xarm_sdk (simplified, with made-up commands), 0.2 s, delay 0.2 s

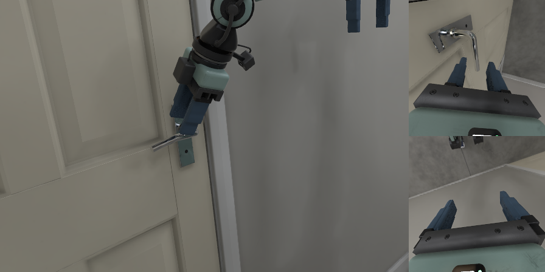R 293 50 1092, 0 0 -100, 0 100 0, 94. L 286 580 981, 43 27 -86, -90 17 -40, 44. Camera -343 900 1166, 83 -47 -30, -52 -84 -11
right.set_servo_cartesian([293.3, 49.6, 1091.9, 180.0, 0.0, 180.0])
right.set_gripper_position(850)
left.set_servo_cartesian([286.5, 579.8, 981.3, -155.1, 18.8, -92.4])
left.set_gripper_position(395)

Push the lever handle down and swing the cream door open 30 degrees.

right.set_servo_cartesian([293.3, 49.5, 1091.9, 180.0, 0.0, 180.0])
left.set_servo_cartesian([295.5, 600.5, 962.8, -147.6, 17.0, -72.8])
